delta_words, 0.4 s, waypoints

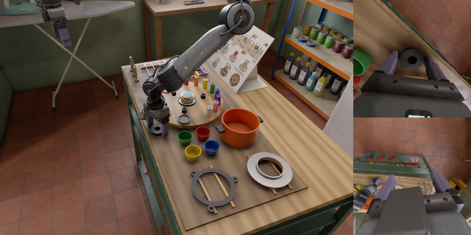R -441 418 947, 0 100 0, -58 0 81, 94. L -75 713 753, 0 100 0, -76 0 65, 73. Base. Camera 735, 0 65 76, 100 0 0

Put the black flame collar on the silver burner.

R right 0 L right 0 tipaway 0 close 14 B500500500
